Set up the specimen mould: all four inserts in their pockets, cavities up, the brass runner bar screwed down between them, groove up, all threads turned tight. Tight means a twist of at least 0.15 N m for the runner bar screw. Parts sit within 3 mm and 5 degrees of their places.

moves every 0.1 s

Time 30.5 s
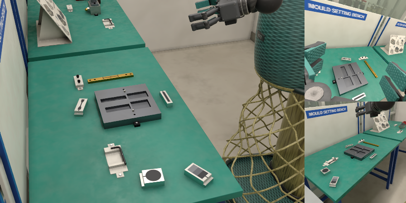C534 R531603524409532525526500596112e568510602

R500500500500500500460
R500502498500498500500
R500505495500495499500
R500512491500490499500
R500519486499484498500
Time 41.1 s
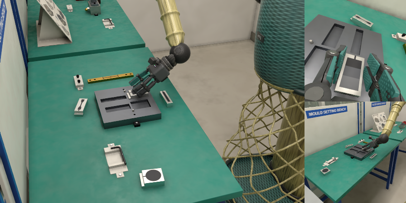C534 R480697565422558477471500596046e506581663

hold
Re501496495
hold
R501499500
R500501500500500500510
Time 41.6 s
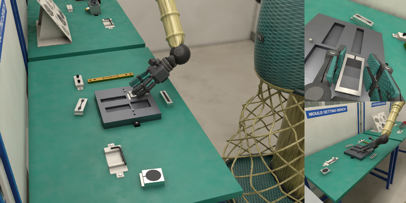C534 R480698565422558477471500596046e506580662

R500501500501500500508
hold
R500500500500500500500
hold
hold
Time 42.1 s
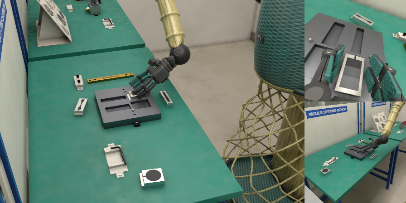C534 R479698565422558477471500596054e506580661

hold
hold
R501496500
R500492500
R496488498500501500500
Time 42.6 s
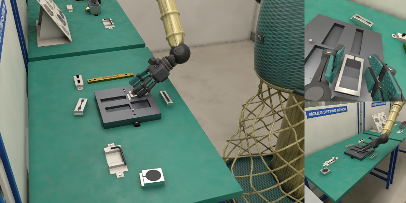C534 R479696565422558477471500596054e506579662

R491486496500502500500
R481485494500504500500
R470487491500505500540
R459493488500507501540
R452498486500509501540
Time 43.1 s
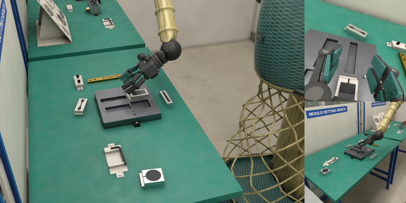C534 R466690561420557483480500598072e507576659

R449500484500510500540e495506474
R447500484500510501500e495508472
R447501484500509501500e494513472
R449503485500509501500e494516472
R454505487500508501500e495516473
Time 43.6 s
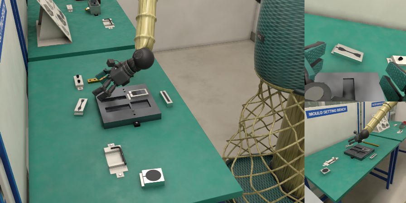C534 R437690553418557499498500600112e504581644

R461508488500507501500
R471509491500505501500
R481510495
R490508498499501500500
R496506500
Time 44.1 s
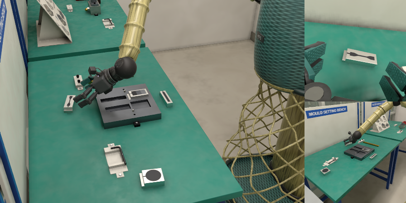C534 R423695549418557505506500600112e502590635

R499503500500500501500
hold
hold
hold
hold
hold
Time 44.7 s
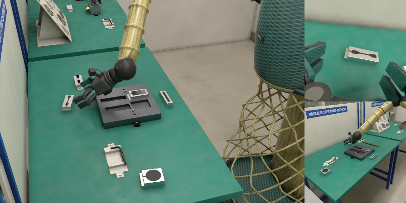C534 R422696549417556505506500600112e502591635

R496499502500499500500
R490499505500498500500
R482499510500497500500
R476499513500496500500
R474499514500495500500
